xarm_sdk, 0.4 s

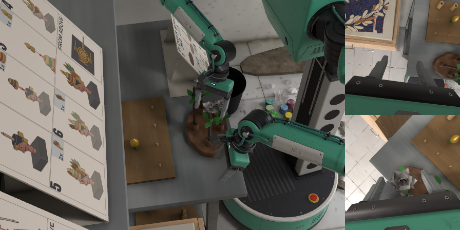R 401 102 249, 28 30 -91, 73 -69 0, 85. L 454 361 309, 38 -8 -92, -21 -98 0, 66. Camera 728 1007 1467, -13 -60 -79, -96 27 -5
right.set_servo_cartesian([400.7, 101.8, 249.5, -179.7, -23.8, 46.5])
right.set_gripper_position(654)
left.set_servo_cartesian([454.4, 361.2, 308.8, -179.8, -23.1, -12.0])
left.set_gripper_position(510)

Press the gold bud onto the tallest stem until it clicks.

right.set_servo_cartesian([406.4, 96.3, 284.9, -179.7, -23.7, 45.0])
left.set_servo_cartesian([454.5, 361.3, 308.7, -179.8, -23.1, -12.0])
